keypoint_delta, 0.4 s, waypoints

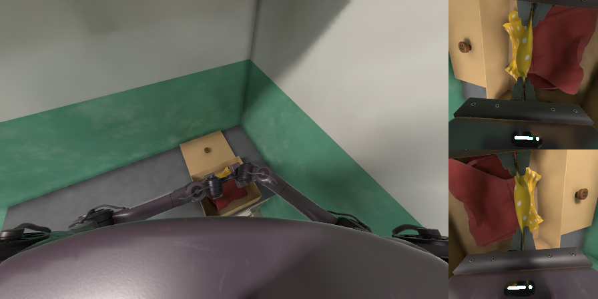R 47 758 301, -21 93 30, -39 -36 85, 4. L -57 758 254, -8 93 35, 39 36 -85, 3. Base. Head 0 58. Camera 856, 0 85 53, 100 0 0

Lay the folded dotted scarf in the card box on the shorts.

R510503478505502493508507486 L510502476504502494507507487 B500500500
